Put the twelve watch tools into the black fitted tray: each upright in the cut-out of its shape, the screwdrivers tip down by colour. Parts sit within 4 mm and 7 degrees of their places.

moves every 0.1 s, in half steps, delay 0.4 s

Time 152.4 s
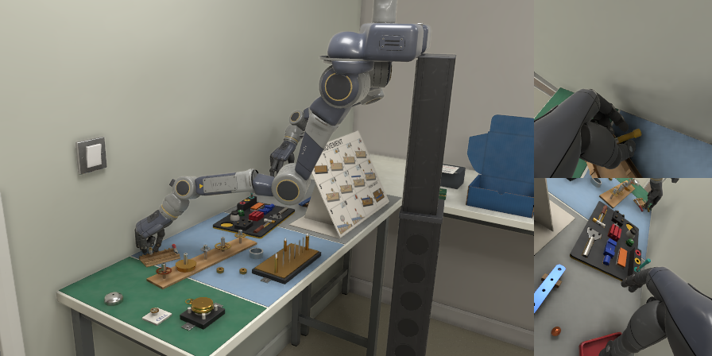C517 R518647717500600500436500423095t515492624i524602625m506602625r490540566l479539559e596560717 L414664588494598518596500529005t515468624i516439626m506456574r490460566l478461559e517604563

Lt500498499i500504498
Lt501493498i501507497m500500498r500499498l501499498
Lt501488496i502511496m500500497r500500497
Li502510496m500500497r500500497l501499497
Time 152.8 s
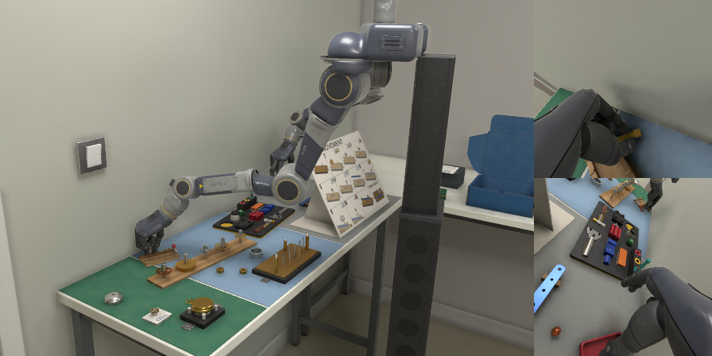C517 R518647717500600500436500423095t515492624i524602625m506602625r490540566l479539559e596560717 L414664588494598518596500529000t515465624i516444626m506456574r490460566l478461559e517604563

Lt501488496i502511496m500500497r500500497
Lm500500497r500500497l500500498
Lm500500497r500500497l500500498
hold
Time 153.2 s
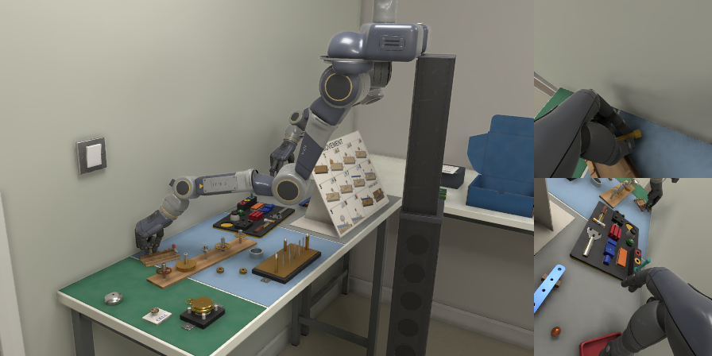C517 R517647717500600500436500423095t515492624i524602625m506602625r490540566l479539559e596560717 L414664588495598518596500529000t515464624i516446625m506456572r490460564l479460557e517604563

L500496498t502489497m500500497r500499497l500499498
L502480498
L508458502502504500500m500500497r500499497l500499498
L521440515504512501500
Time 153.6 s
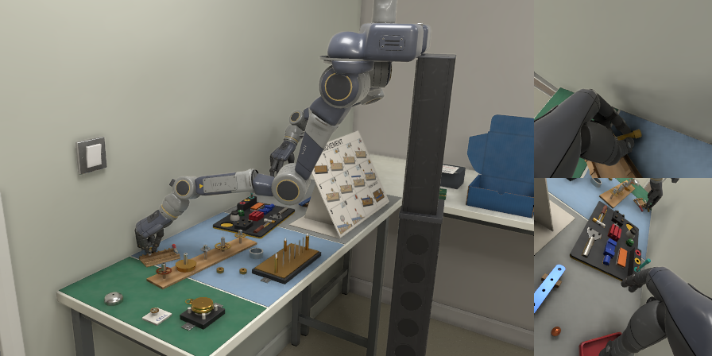C517 R518647717500600500436500423095t515492624i524602625m506602625r490540566l479539559e596560717 L414664588494598518596500529000t515464624i517446625m506456569r490460561l479460555e517604563

L537434528504520501500t502489496m500499497r500499498l500499498
L553450540506528501500
L563472550508534500500
L566488555510536500500
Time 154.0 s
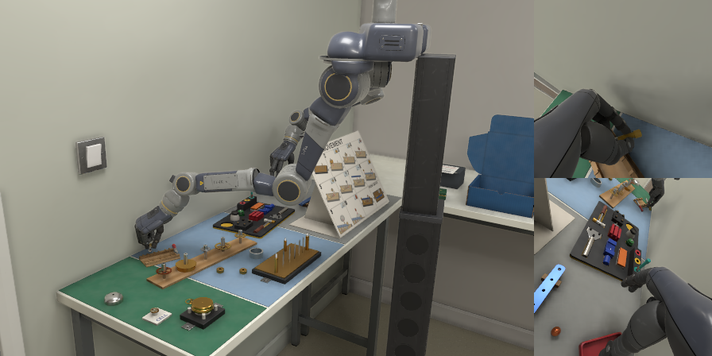C517 R517647717500600500436500423095t515492624i524602625m506602625r490540566l479539559e596560717 L414660589495598519596500528000t515464624i517446625m506456566r490459558l478459553e518604563

L564498555510536500500
L563502557511538498500
L564500563511538498500
L563500567509536498500
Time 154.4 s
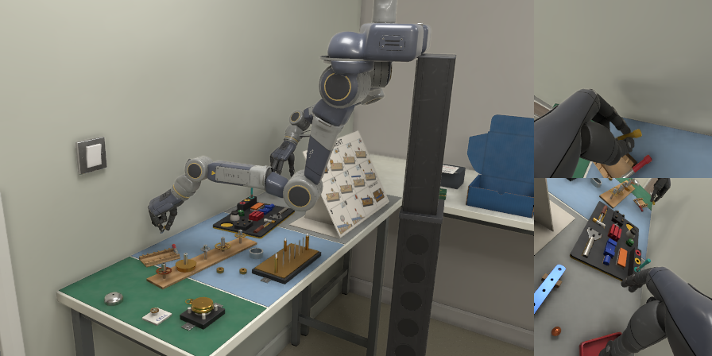C517 R518647717500600500436500423095t515492624i524602625m506602625r490540566l479539559e596560717 L427649600499597525600500504000t515464624i517446625m506455563r490458556l478458551e528608559

L562500571509536498500
L562500571509536496500
L561502566509536496500
L562502565509536496500
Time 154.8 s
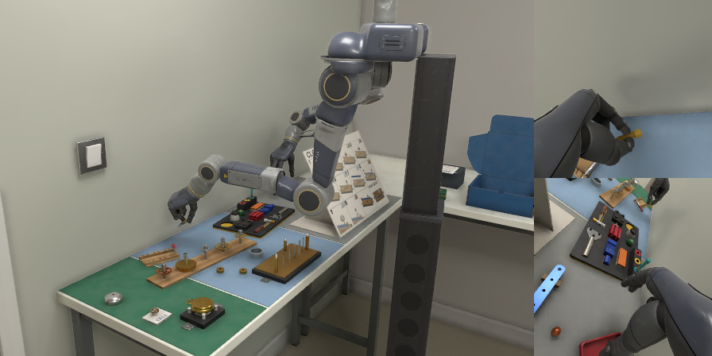C517 R517647717500600500436500423095t515492624i524602625m506602625r490540566l479539559e596560717 L441649614507595531597500476000t515464624i517446625m506455563r490458556l478458551e533610557

L562508565507536495500
L555522557507532495500
L547534547507526495500
L531536529505518497500
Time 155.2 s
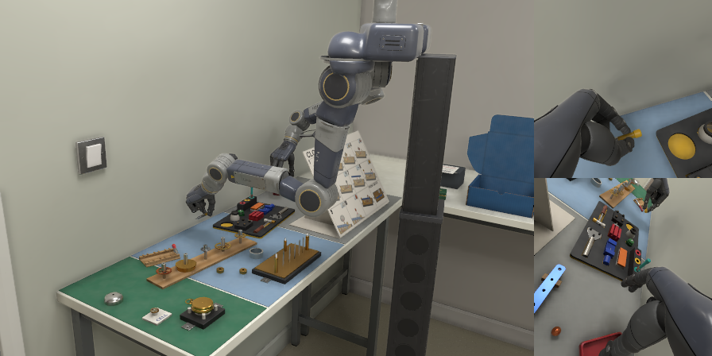C517 R518647717500600500436500423095t515492624i524602625m506602625r490540566l479539559e596560717 L454649628517593533589500453000t515464624i517446625m506455563r490458556l478458551e534610557

L512532511
L504518499
L503506497500500500500
L501500496
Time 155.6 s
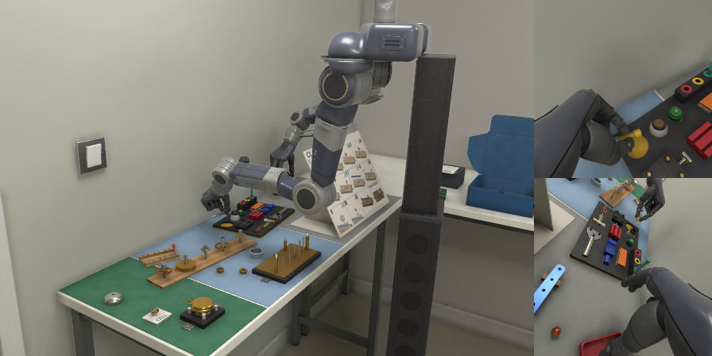C517 R518647717500600500436500423095t515492624i524602625m506602625r490540566l479539559e596560717 L467655642529590531573500432000t515464624i517446625m506455563r490458556l478458551e531609559

hold
hold
L502500498498494502500
L502502500495488505500
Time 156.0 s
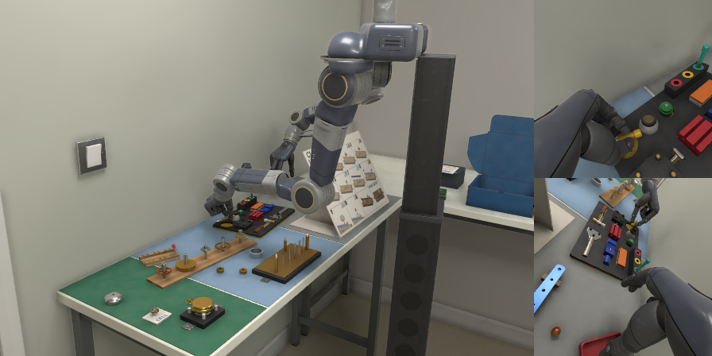C517 R517647717500600500436500423095t515492624i524602625m506602625r490540566l479539559e596560717 L468659643530590531572500431000t515464624i517446625m506455563r490458556l478458551e531609559

L504506501495486505500
L502508500495488505500
L502514498
L502518498t502491497i501508497r500499500
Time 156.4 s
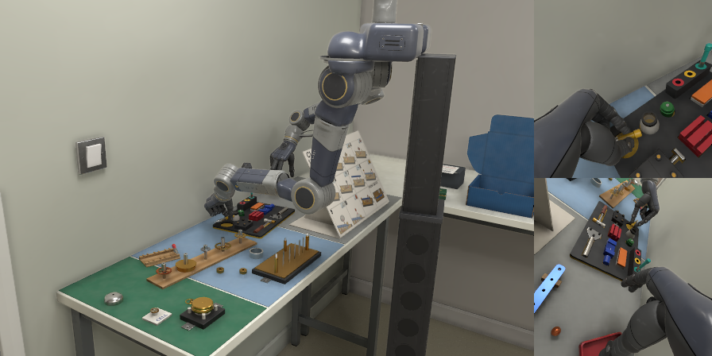C517 R517647717500600500436500423095t515492624i524602625m506602625r490540566l479539559e596560717 L468659643527591530575500434000t515464624i517446625m506455563r490458556l478458551e532609559

L500512498t500497499i500503499
L500502498t500501500i500499500r500501500
Lt500502500i500498500r500501500
Lt500503500i500497500
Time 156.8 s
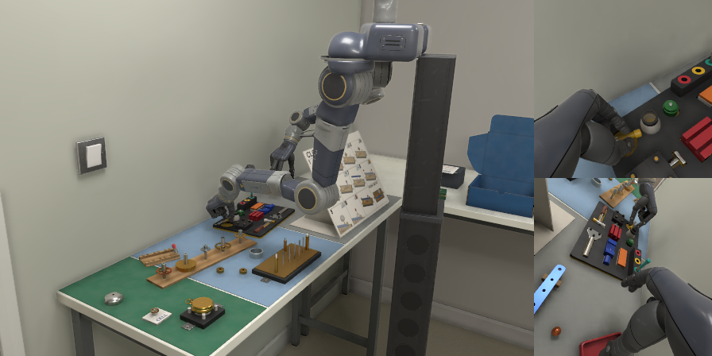C517 R518647717500600500436500423095t515492624i524602625m506602625r490540566l479539559e596560717 L468662643524593530579500438000t515464624i517446625m506455563r490458556l478458551e534609558

Lt500504500i499496500
Lt500503500i499495500m500500502r500500501l500501501
Lt500501500r500501504
Lm500503504l501503503
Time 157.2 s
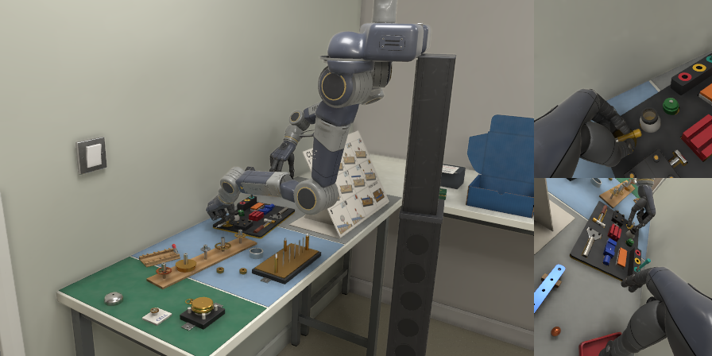C517 R518647717500600500436500423095t515492624i524602625m506602625r490540566l479539559e596560717 L468663643523593530579500438002t515466624i516443625m506455563r490458556l478458551e533609558

Li500498500m500502504r500501503
Lr500500502l501501502
Ll500500501
Lm500499501r500500501
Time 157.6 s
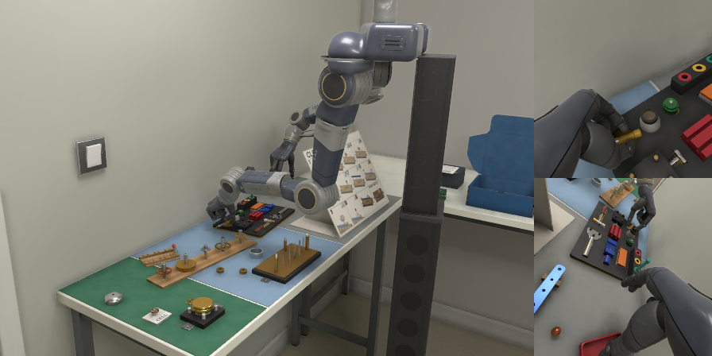C517 R518647717500600500436500423095t515492624i524602625m506602625r490540566l479539559e596560717 L468663643523593530579500438006t515469624i516439625m506456565r491459559l478460552e533609558

Lm500499501l500500501
L500498498495500505500
L500498498488502510500l500499501
L502496500481502514500
L504496501475502519500
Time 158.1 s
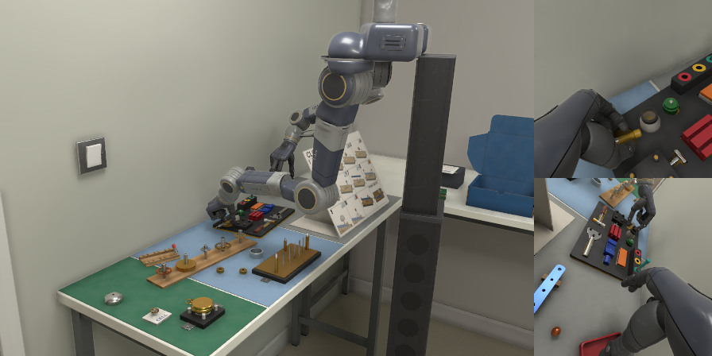C517 R518647717500600500436500423095t515492624i524602625m506602625r490540566l479539559e596560717 L468663643523593530579500438006t515469624i516438625m506457568r491460561l478461554e533609558

L503496503475502523500m500500501r500500501l500500501
L503496503473502523500m500500502r500500502l500500502
L504496501473502523500m500501503
L504498501473502523500m500500502r500500502
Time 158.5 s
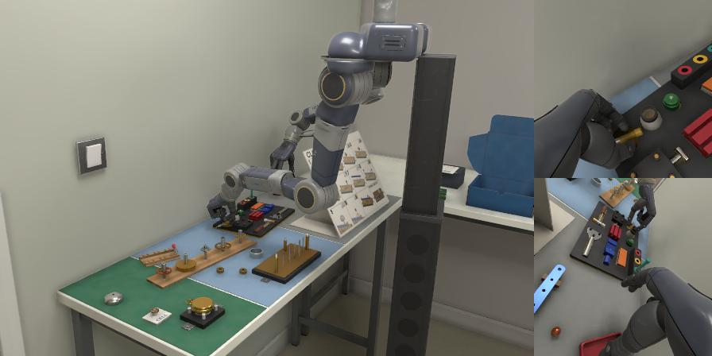C517 R518647717500600500436500423095t515492624i524602625m506602625r490540566l479539559e596560717 L468663643516597519578499437007t515469624i516437625m506456569r491460561l478460555e533609559

L504500501473502523500m500500502r500500502l500500501
L503502503472504525500m500500502r499500502l501501502
L503502503472504525500m500500502
L506502501473502523500r500500501
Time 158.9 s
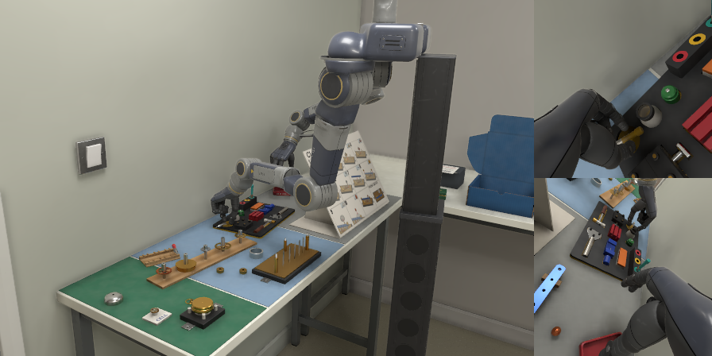C517 R518647717500600500436500423095t515492624i524602625m506602625r490540566l479539559e596560717 L468662643499600498577500436007t515469624i516437625m506457571r491460563l478460557e533609562

L506502501473502523500
L504504501475502523500
L504504501477502522500
L504504501479502520500i499499500
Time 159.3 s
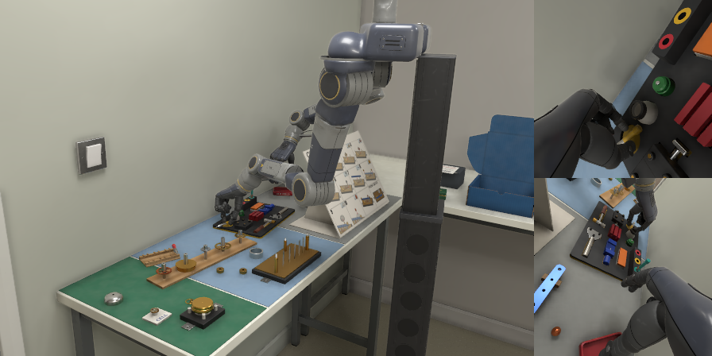C517 R518647717500600500436500423095t515492624i524602625m506602625r490540566l479539559e596560717 L468663643478594475576500434007t515469624i516438625m507457574r490460566l479461559e532607567

L504502501484502515500
L502500500490500508500
L500500498495500503500
hold
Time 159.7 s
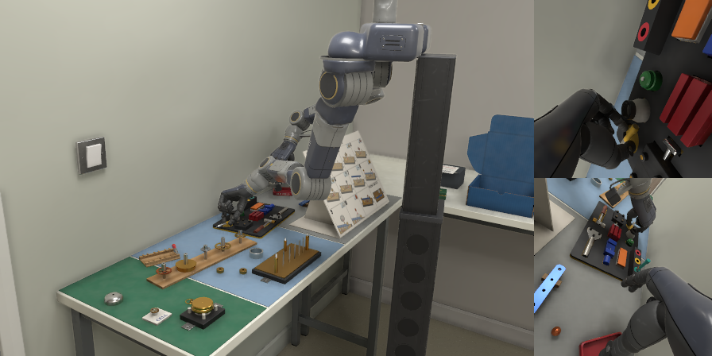C517 R518647717500600500436500423095t515492624i524602625m506602625r490540566l479539559e596560717 L468663643465585460575500433006t515469624i516438625m507457574r490460566l479461559e530606571

hold
L501500496500500500500t500497501i500502501
Lt500496500i500503500
Lt500495500i501505500
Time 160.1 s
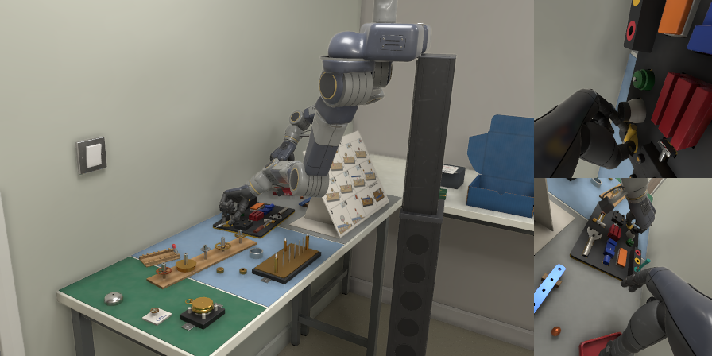C517 R518647717500600500436500423095t515492624i524602625m506602625r490540566l479539559e596560717 L468663643459580455574500433006t515469624i515438625m507457574r490460566l479461559e530605574

Lt500494500i501506500
hold
Lt500499499i500502499
Lt501495498i501506498m500500499r500500499
Lt501490496i501510496m500500497r500500497l500500498
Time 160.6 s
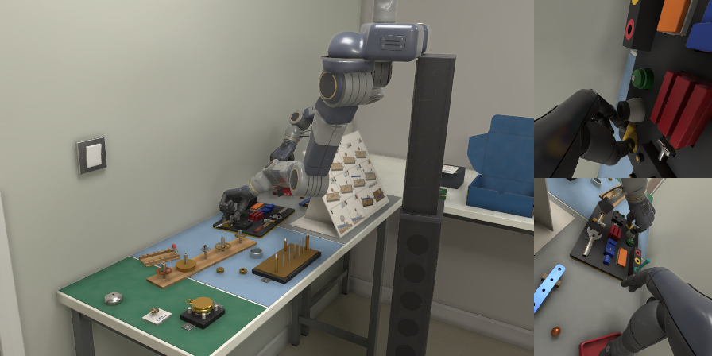C517 R517647717500600500436500423095t515492624i524602625m506602625r490540566l479539559e596560717 L468663643459580455574500433000t515464625i516442626m507457574r490460566l479461559e530605574

Lt501488496i502511496l501500497
Lm500500497r500500497
Li502511496m500500497r500500497l501499497
Lm500500497r500500497
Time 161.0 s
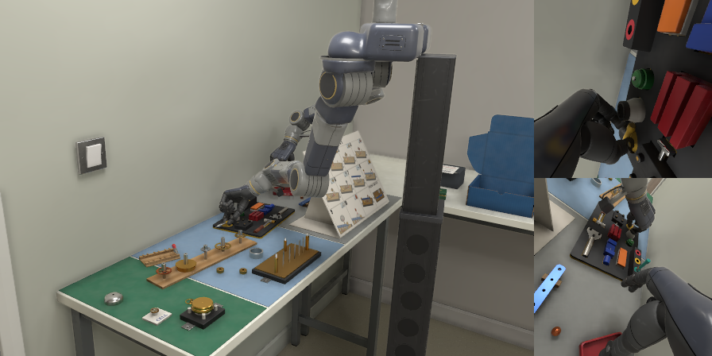C517 R518647717500600500436500423095t515492624i524602625m506602625r490540566l479539559e596560717 L468663643459580455574500433000t515463624i516444626m507457573r490460565l479461559e530605574

Lm500500497r500500497l500500498
L502494498m500500497r500500497l500500498
L500480498
L500460500502500498500m500500497r499499498l500499498
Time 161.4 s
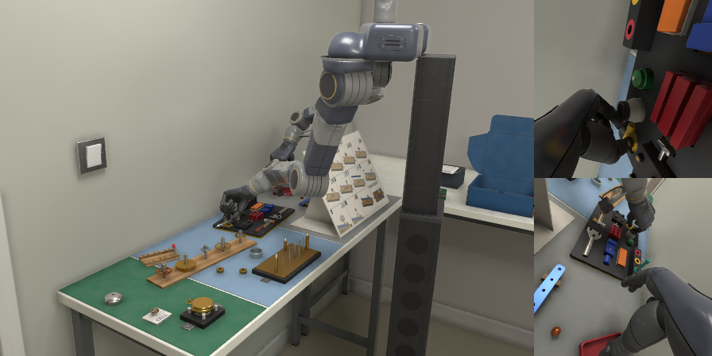C517 R518647717500600500436500423095t515492624i524602625m506602625r490540566l479539559e596560717 L468663643459580455574500433000t515463624i516444625m507456569r490460561l479460555e530605574

L503440505510498492500
L506430511518498483500
L506440518523498478500t502489496m500499498r500499499l500499499
L508458522525496477500
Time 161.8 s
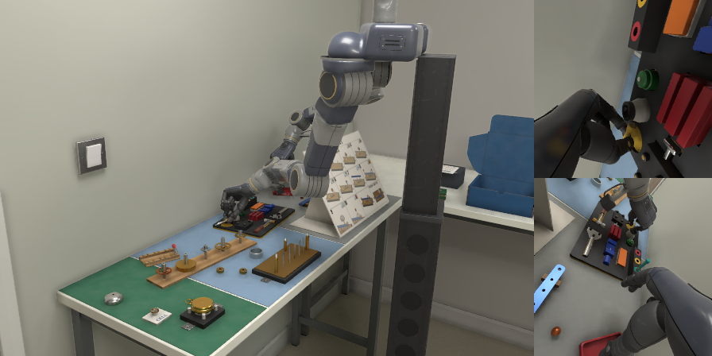C517 R517647717500600500436500423095t515492624i524602625m506602625r490540566l479539559e596560717 L468659644460580456574500433000t515463624i516444625m507456565r490460558l479460553e530605573

L507472524527496477500
L508482522527496477500r500498499
L508488522527496477500
L508490522529496478500
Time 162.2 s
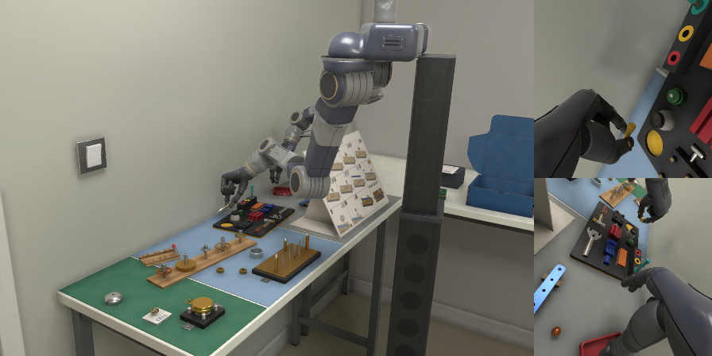C517 R518647717500600500436500423095t515492624i524602625m506602625r490540566l479539559e596560717 L469647648474591469576500435000t515463624i516444625m507455563r490459557l478459551e530605573

L508490522529496478500
L508490522530496476500
L509488526529498478500
L510490529529498478500
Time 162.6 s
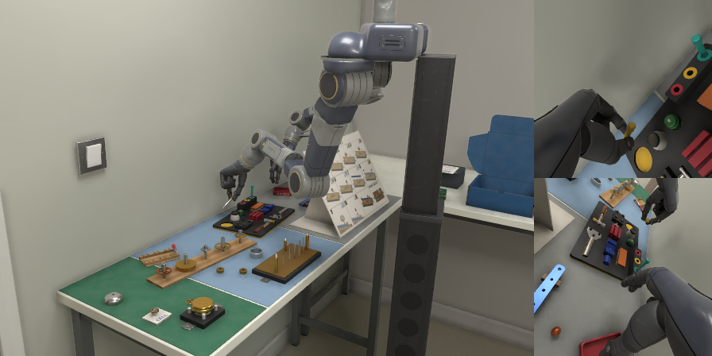C517 R517647717500600500436500423095t515492624i524602625m506602625r490540566l479539559e596560717 L471645654489598486577500437000t515463624i516444625m507455563r490457556l478458551e529605573

L512490529529496478500
L512490529529496478500
L512490531529496478500
L512490531531496480500
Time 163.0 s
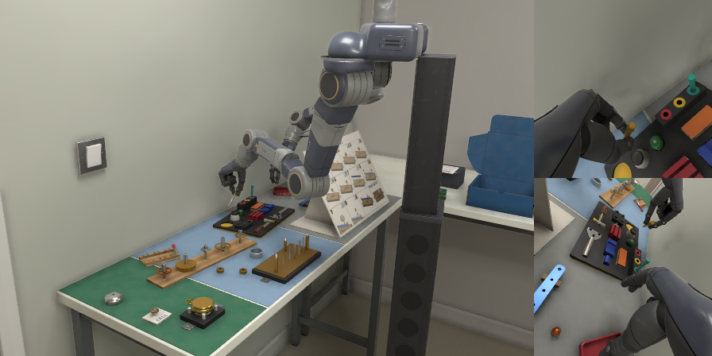C517 R518647717500600500436500423095t515492624i524602625m506602625r490540566l479539559e596560717 L474642661506599508579500438000t515463624i516444625m507455563r490457556l478458551e529605572

L512490531531496480500
L512492529529498480500
L512494529529498480500
L512496531531496480500
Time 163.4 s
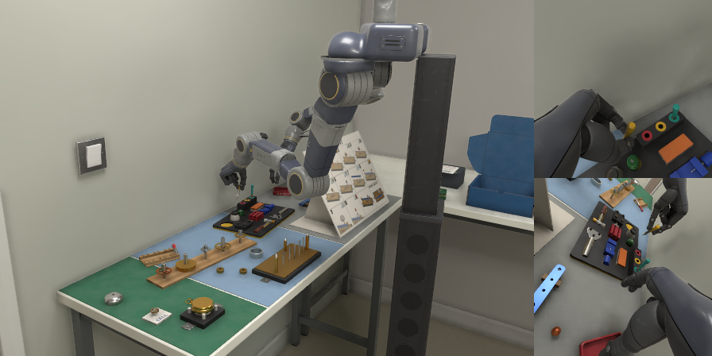C517 R518647717500600500436500423095t515492624i524602625m506602625r490540566l479539559e596560717 L477640670524591533581500441000t515463624i516444625m507455563r490457556l478458551e529605572

L512502529529496480500
L511508525524498483500
L509514516517498489500
L505516507511498494500
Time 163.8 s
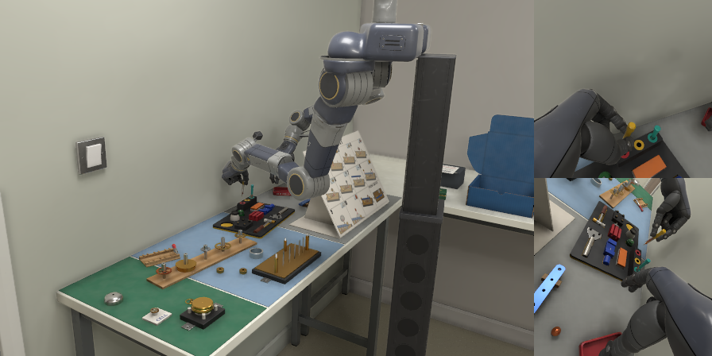C517 R518647717500600500436500423095t515492624i524602625m506602625r490540566l479539559e596560717 L480638679536577553582500443000t515463624i516444625m507455563r490457556l478458551e529605573

L504510501
hold
hold
hold
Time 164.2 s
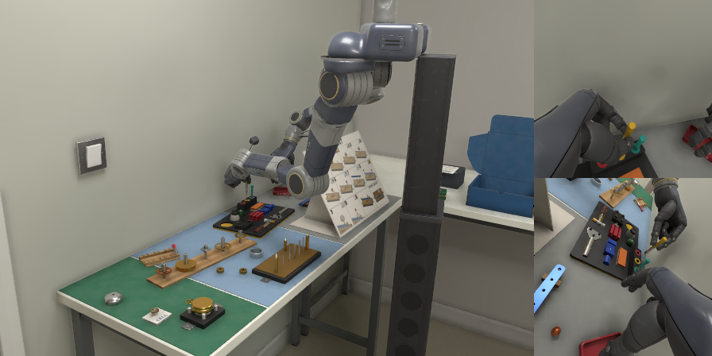C517 R518647717500600500436500423095t515492624i524602625m506602625r490540566l479539559e596560717 L482641683542566563583500444000t515463624i516444625m507455563r490457556l478458551e529605573

hold
L502508498502500498500
L502520498505500497500
L500524498504500499500
L500524498
L501524496
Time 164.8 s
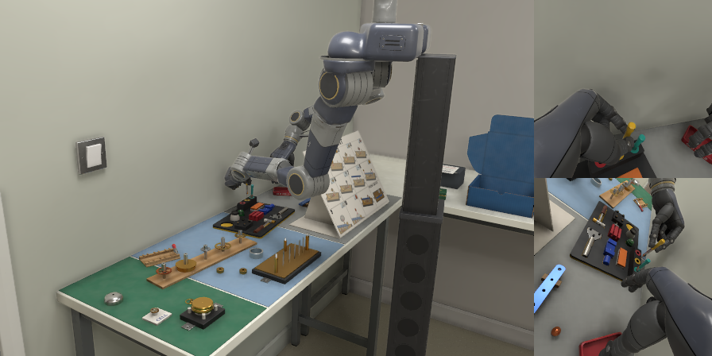C517 R518647717500600500436500423095t515492624i524602625m506602625r490540566l479539559e596560717 L482642684542564564583500444000t515463624i516444625m507455563r490457556l478458551e529605573

L501524496
L502522498
L502520498t501492498i501508497
Lt500497499i500503499
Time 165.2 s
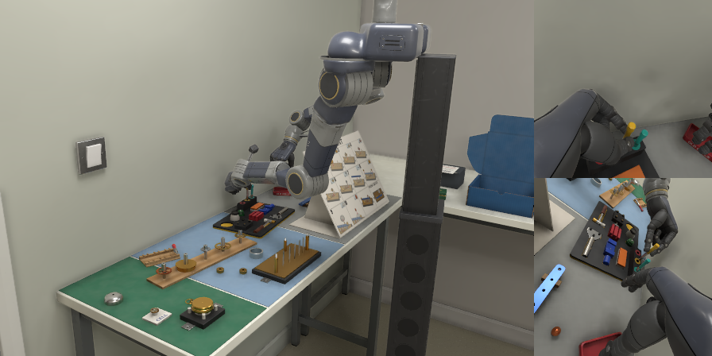C517 R517647717500600500436500423095t515492624i524602625m506602625r490540566l479539559e596560717 L482647684543562565583501444000t515463624i516444625m507455563r490457556l478458551e528604574

L501502496t500501500i500499500
Lt500502500i500498500
Lt500503500i500497500
Lt500504500i499496500
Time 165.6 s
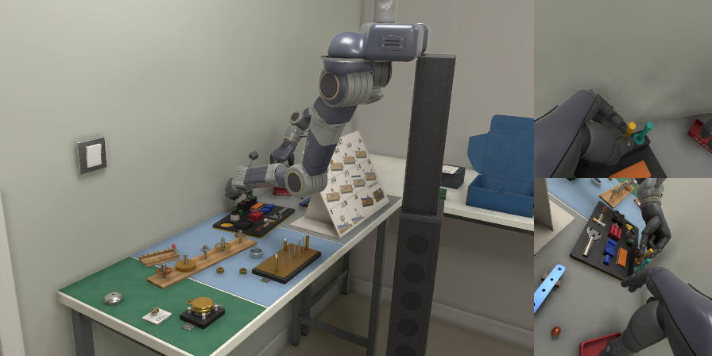C517 R518647717500600500436500423095t515492624i524602625m506602625r490540566l479539559e596560717 L482652684543562565583501444000t515463624i516444625m507455563r490457556l478458551e528604575

Lt500505500i499494500m500501505r500502504l500500503
Lm500501504r500501504l500501503
Lm500501508r500502507l501502506
hold
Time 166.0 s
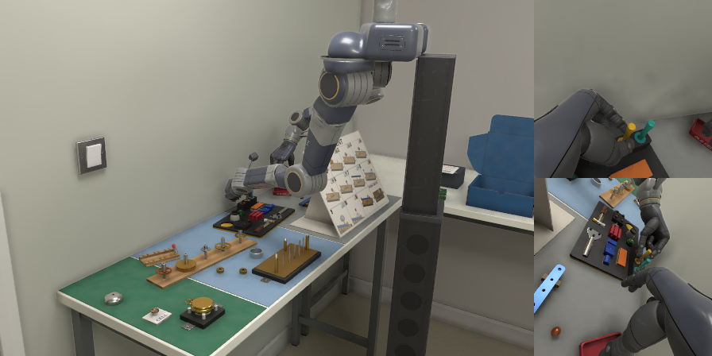C517 R518647717500600500436500423095t515492624i524602625m506602625r490540566l479539559e596560717 L482653684543562565583501444002t515465624i516442625m507455563r490457556l478458551e528604575

Lm499499504r500500503l500500503
Lm499500502r500500502l500500502
Lm500500502r500500502
Lm500500502
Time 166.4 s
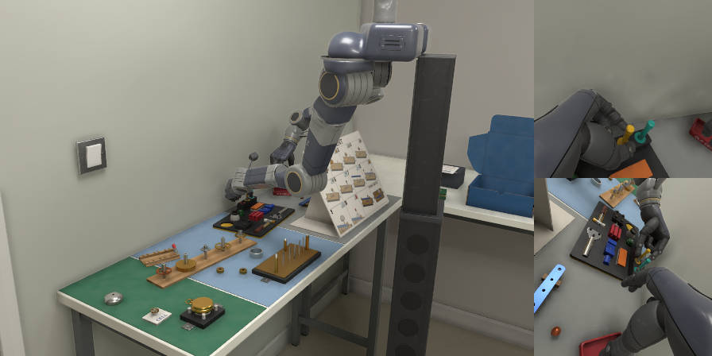C517 R518647717500600500436500423095t515492624i524602625m506602625r490540566l479539559e596560717 L482653684543563565583501444009t515470624i515436625m507457568r490459561l478460555e528604575

Lr500500501
L501496496m500500501l500500501
L495484487
L487470475500498502500
L477458454495494503500
L471452436491490504500
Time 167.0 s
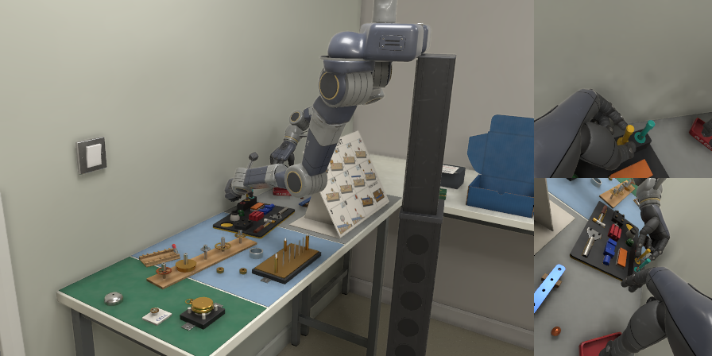C517 R518647717500600500436500423095t515492624i524602625m506602625r490540566l479539559e596560717 L482653684543563565583501444009t515470624i515436625m506457574r490460565l479461559e528604575

L469460426486482507500
L470474422481476510500
L473488425477474509500
L474498431476474509500
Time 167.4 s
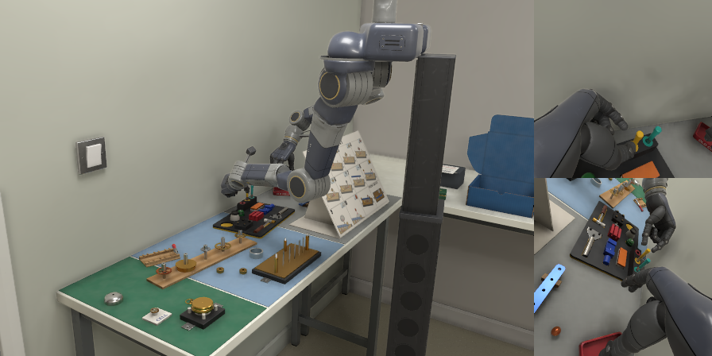C517 R517647717500600500436500423095t515492624i524602625m506602625r490540566l479539559e596560717 L478646677540565565585501447009t515470624i515436625m506457574r490460566l478461560e529606571

L470504432476474509500
L463506433476474507500
L453506433476474505500
L445506433476474505500
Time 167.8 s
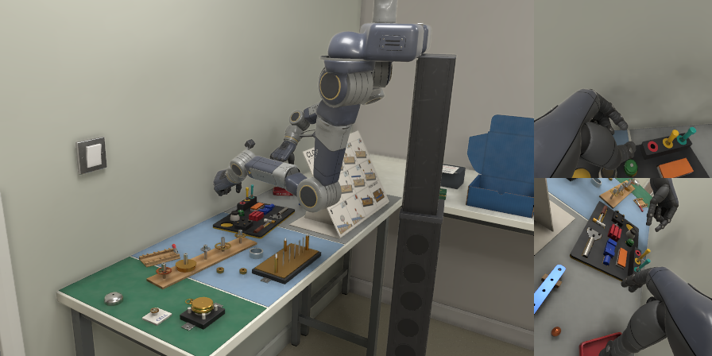C517 R518647717500600500436500423095t515492624i524602625m506602625r490540566l479539559e596560717 L470642658521578559594500465009t515470624i515436625m506457574r490460566l478461560e537609561

L438508427475474503500
L439508423475474503500
L444508418475474501500
L447508415475474501500
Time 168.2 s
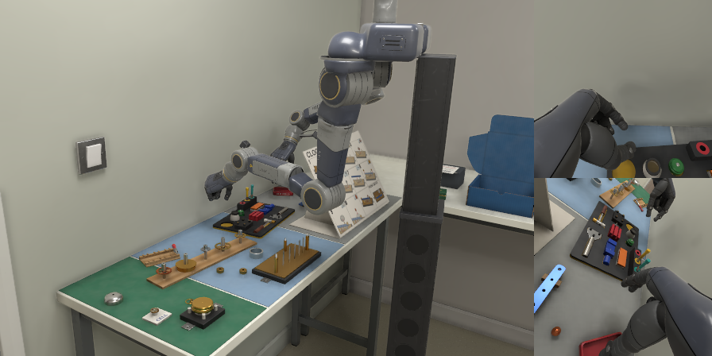C517 R518647717500600500436500423095t515492624i524602625m506602625r490540566l479539559e596560717 L459643643507588547599500485009t515470624i515436625m506457574r490460566l478461560e538610561

L451508414474474498500
L453510412474474496500
L455514413476474497500
L457524413477474495500
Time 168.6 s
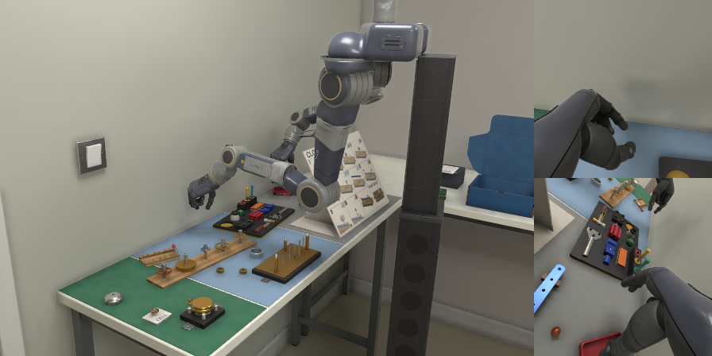C517 R517647717500600500436500423095t515492624i524602625m506602625r490540566l479539559e596560717 L446645627499595532600500503009t515470624i515436625m506457574r490460566l478461560e535609562

L463534425478478495500
L470542440484482497500
L483540464490490498500
L493530484496496499500
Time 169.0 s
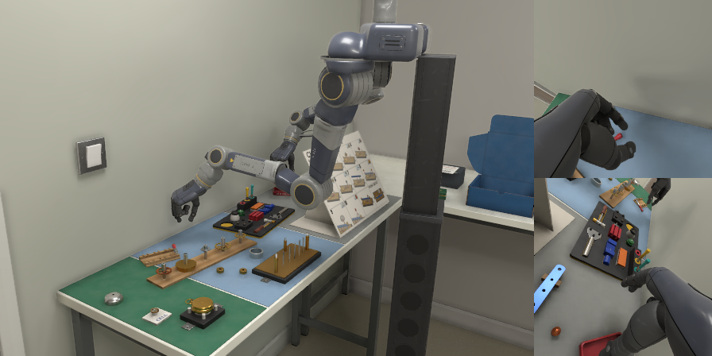C517 R518647717500600500436500423095t515492624i524602625m506602625r490540566l479539559e596560717 L436649608497599513597500522009t515470624i515436625m506457574r490460566l478461560e531608565

L499516494
hold
L502500498
hold
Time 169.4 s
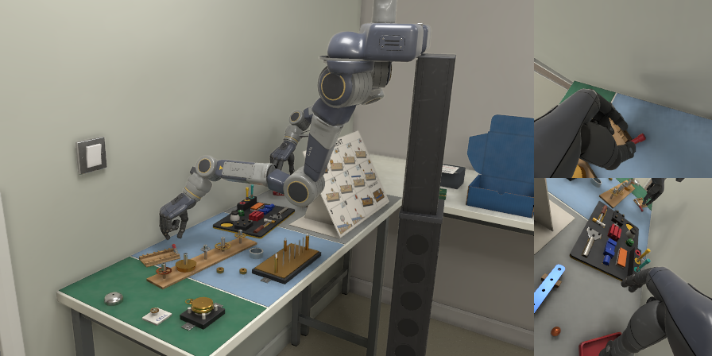C517 R517647717500600500436500423095t515492624i524602625m506602625r490540566l479539559e596560717 L430658597500600502594500533009t515470624i515436625m506457574r490460566l478461560e526606567

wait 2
L503508497500504500500
L505520495500508500500
L505528495500508500500
L501526496
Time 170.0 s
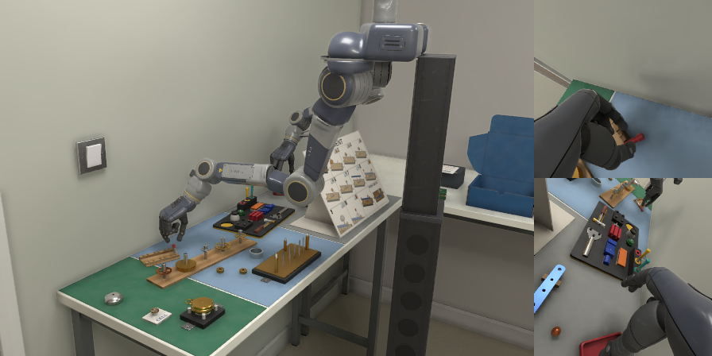C517 R518647717500600500436500423095t515492624i524602625m506602625r490540566l479539559e596560717 L430659597499600502594500533009t515470624i515436625m506457574r490460566l478461560e526606567

L500516498500500500500
hold
hold
Lt500496500i500504500
